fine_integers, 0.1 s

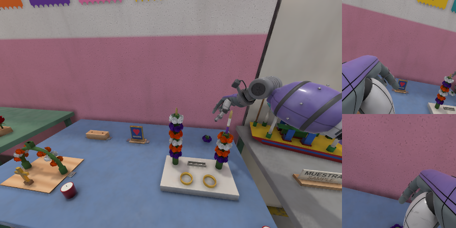R 702 -272 197, 15 48 -86, 96 -27 2, 40, tips 15 9 124, 15 85 125, 7 43 74, -10 40 66. L 313 367 360, 17 -76 -62, -98 -4 -21, 42, tips 15 -8 124, 15 -86 125, 7 -44 74, -10 -41 66. Base. Head -6 26. Camera 211 -10 449, 90 -9 -43, -10 -99 0
70157,-27199,19677,-22019,-16879,-6136,3993,1480,906,12402,1507,8468,12532,660,4329,7386,-980,4022,6590,31255,36745,35963,17101,-18072,10247,4202,1467,-757,12411,1489,-8567,12532,654,-4350,7371,-968,-4053,6582,0,0,0,-1050,4490

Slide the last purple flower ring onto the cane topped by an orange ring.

71557,-27581,16126,-22202,-16692,-6179,3968,1478,925,12402,1503,8450,12531,661,4329,7396,-978,4022,6599,31308,36734,35976,17102,-18069,10243,4228,1464,-766,12412,1491,-8582,12532,655,-4370,7314,-968,-4052,6591,8,18,0,-1037,4506
